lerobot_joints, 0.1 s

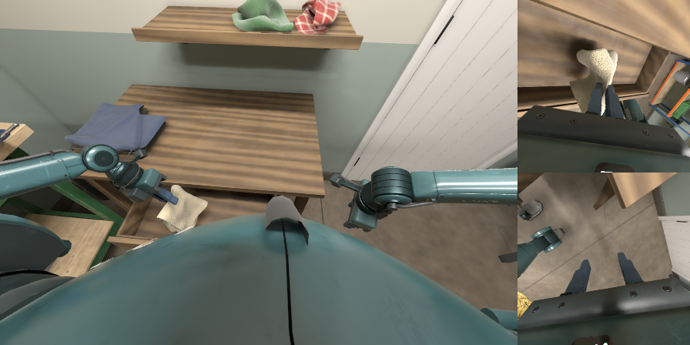R joints 87 55 -123 127 -126 65 11, 346 -230 820, 17 -6 -98, 93 -31 18, 50. L joints 34 78 -64 110 98 -54 20, 341 292 816, -1 -47 -88, 2 -88 47, 8. Torso joints 412. Base. Head 6 54. Camera 102 7 1330, 58 6 -81, 10 -100 0
{"right_j1.pos": 86.9, "right_j2.pos": 55.1, "right_j3.pos": -123.1, "right_j4.pos": 127.1, "right_j5.pos": -125.9, "right_j6.pos": 65.1, "right_j7.pos": 11.5, "right_grip.pos": 46, "left_j1.pos": 33.9, "left_j2.pos": 77.6, "left_j3.pos": -63.6, "left_j4.pos": 110.0, "left_j5.pos": 98.0, "left_j6.pos": -54.5, "left_j7.pos": 20.4, "left_grip.pos": 7, "t1.pos": 412.3, "forward.pos": 0.0, "left.pos": 0.0, "turn_left.pos": 0.0, "pan.pos": 5.7, "tilt.pos": 54.3}

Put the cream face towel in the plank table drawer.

{"right_j1.pos": 86.9, "right_j2.pos": 55.1, "right_j3.pos": -123.2, "right_j4.pos": 127.1, "right_j5.pos": -125.9, "right_j6.pos": 65.1, "right_j7.pos": 11.5, "right_grip.pos": 46, "left_j1.pos": 33.1, "left_j2.pos": 76.9, "left_j3.pos": -63.9, "left_j4.pos": 108.8, "left_j5.pos": 98.0, "left_j6.pos": -53.5, "left_j7.pos": 19.0, "left_grip.pos": 5, "t1.pos": 412.3, "forward.pos": 0.0, "left.pos": 0.0, "turn_left.pos": 0.0, "pan.pos": 5.7, "tilt.pos": 54.3}
